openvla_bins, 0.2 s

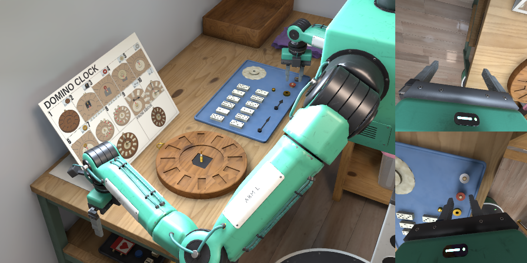R 377 -210 1978, 2 77 64, 99 8 -13, 38. L -227 227 1351, 2 77 64, 49 -56 66, 110. Base. Camera 1155, -2 -77 -64

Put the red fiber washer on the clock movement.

127 133 132 128 128 128 89 128 128 128 128 128 128 255 128 128 128
